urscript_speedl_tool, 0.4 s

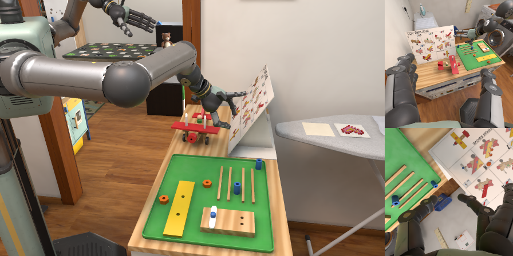R 128 463 942, 61 76 21, 42 -54 73, 40, tips 0 -32 145, 23 101 130, 0 26 146, -23 102 130. L -213 212 1260, 79 48 -39, -47 6 -88, 126, tips 0 76 145, 23 -74 147, 0 -74 147, -23 -74 147. Base. Camera 659, -1 47 88, 100 1 0

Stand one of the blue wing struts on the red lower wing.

speedl(in_tool([-0.087, -0.029, 0.070, 0.15, -0.11, 1.69]), a=5) # right
rq_move(179) # right
set_thumb([0.000, 0.004, -0.001]) # right
set_index([0.000, 0.001, 0.002]) # right
set_middle([0.000, 0.010, 0.001]) # right
set_ring([0.000, 0.003, 0.000]) # right
speedl(in_tool([0.000, 0.000, 0.000, 0.00, 0.00, 0.00]), a=5) # left
rq_move(0) # left
set_thumb([0.000, 0.000, 0.000]) # left
set_index([0.000, 0.000, 0.000]) # left
set_middle([0.000, 0.000, 0.000]) # left
set_ring([0.000, 0.000, 0.000]) # left
set_base([0.000, 0.000, 0.000])
